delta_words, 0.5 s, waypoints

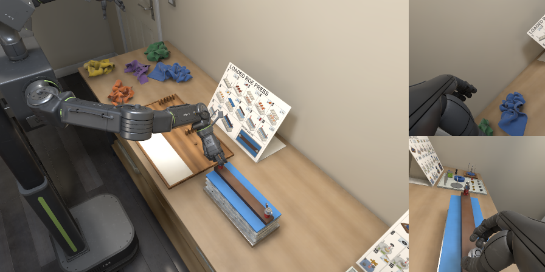R 75 897 766, 43 90 5, 14 -1 -99, 25, tips 15 20 105, 20 58 106, 5 57 105, -8 33 55, -18 33 50. L -432 631 1451, 17 98 9, -87 20 -46, 81, tips 13 10 103, 18 -89 104, 3 -90 105, -11 -90 102, -24 -88 86. Base. Camera 1082, 0 71 70, 100 0 0

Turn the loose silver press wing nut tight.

R left 2 near 2 ccw 5 close 3t494503499m499499500r500500500l500500500 L left 2 up 1 near 2 tipaway 0 B500500500
